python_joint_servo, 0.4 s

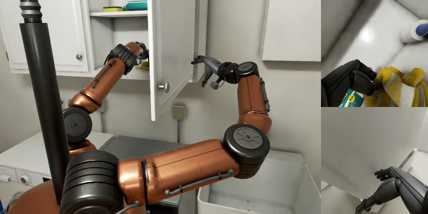R joints 16 81 94 69 -26 49 -61, 518 158 1453, -7 81 -58, -6 58 81, 81, tips 13 -11 103, 18 89 104, 3 89 106, -11 90 102. L joints 9 47 -72 53 -94 -19 127, 576 696 1425, 41 42 -81, -56 -58 -59, 5, tips 12 -25 104, 16 -42 105, 3 -43 106, -11 -45 103. Torso joints 341. Camera -18 -559 1629, 43 84 -33, 89 -46 -2
right.servo_j([0.286, 1.421, 1.649, 1.206, -0.452, 0.850, -1.066])
right.gripper.move(0.081)
right.move_thumb(0.013, -0.011, 0.103)
right.move_index(0.018, 0.089, 0.104)
right.move_middle(0.003, 0.089, 0.106)
right.move_ring(-0.011, 0.090, 0.102)
left.servo_j([0.159, 0.824, -1.254, 0.925, -1.642, -0.339, 2.219])
left.gripper.move(0.005)
left.move_thumb(0.012, -0.025, 0.104)
left.move_index(0.016, -0.042, 0.105)
left.move_middle(0.003, -0.043, 0.106)
left.move_ring(-0.011, -0.045, 0.103)
torso.move(0.341)

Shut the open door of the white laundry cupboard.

right.move_thumb(0.013, -0.010, 0.104)
left.servo_j([0.197, 0.863, -1.299, 0.836, -1.697, -0.379, 2.350])
left.gripper.move(0.041)
left.move_thumb(0.013, -0.013, 0.104)
left.move_index(0.018, -0.067, 0.105)
left.move_middle(0.003, -0.065, 0.105)
left.move_ring(-0.011, -0.066, 0.102)
